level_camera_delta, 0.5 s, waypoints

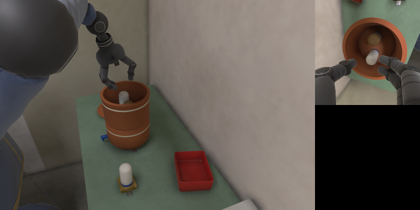R -149 427 821, 21 95 25, -89 29 -35, 56, tips 0 -40 176, 15 38 178, -15 39 178. Base. Camera 761, 1 56 83, 100 -1 0

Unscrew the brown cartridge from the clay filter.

R520536475445536517499t500500500i500500500m500500500 B500500500
